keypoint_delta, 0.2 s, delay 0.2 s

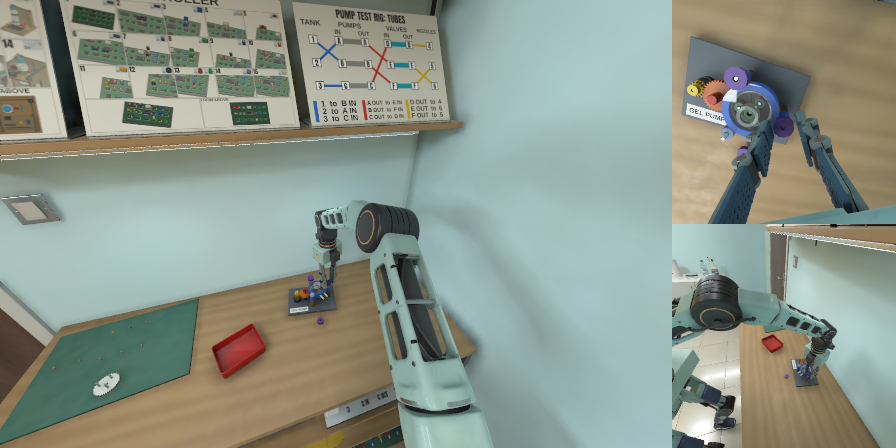R -31 654 644, 0 100 0, 74 0 67, 31. Base. Camera 1537, 0 52 85, 100 0 0

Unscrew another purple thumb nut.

R500500500487500544512500458 B500500500
